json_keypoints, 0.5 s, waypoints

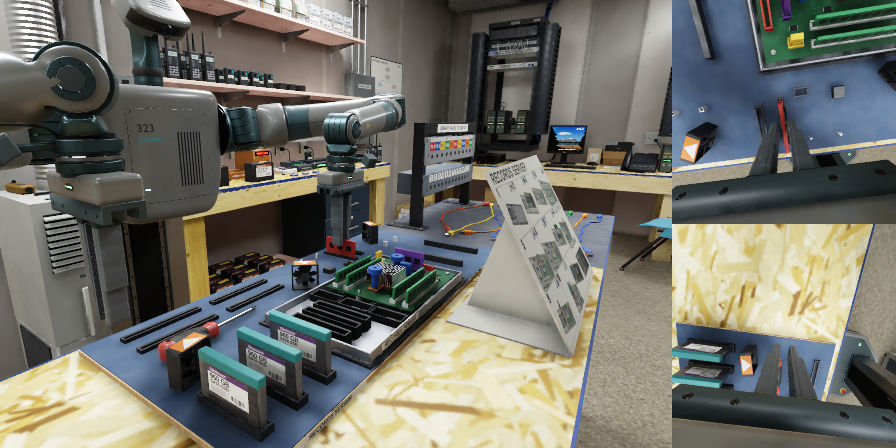R 509 -305 108, 0 0 -100, -100 -5 0, 13. L 421 247 55, 0 0 -100, 6 -100 0, 16. Camera 993 -475 325, -61 75 -24, 78 63 0
{"right": {"points": [508.8, -305.2, 228.2, 525.2, -304.1, 108.1, 491.8, -305.8, 108.2]}, "left": {"points": [421.9, 247.7, 175.1, 422.5, 229.3, 55.2, 420.4, 265.5, 55.1]}}

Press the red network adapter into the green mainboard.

{"right": {"points": [508.7, -305.5, 228.0, 525.4, -304.2, 108.0, 492.0, -305.9, 108.0]}, "left": {"points": [420.1, 247.8, 169.0, 421.3, 237.1, 49.0, 420.0, 257.4, 49.0]}}
